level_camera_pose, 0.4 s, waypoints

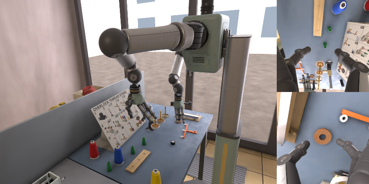R 276 658 1255, 1 100 0, -3 0 -100, 62, tips 0 -41 145, 23 102 129, 0 39 147, -23 103 129. L -30 454 889, 0 100 0, -86 0 52, 56, tips 0 37 145, 23 -102 129, 0 -36 147, -23 -102 129. Base. Camera 701, -2 33 94, 100 5 0
R569664564501600500497500400062t500500500i500500500m500500500r500500500 L493614472500600500414500552056t500500500i500500500m500500500r500500500 B500500500

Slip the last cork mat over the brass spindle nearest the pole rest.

R569671564499600500497500400063 Lr500500501
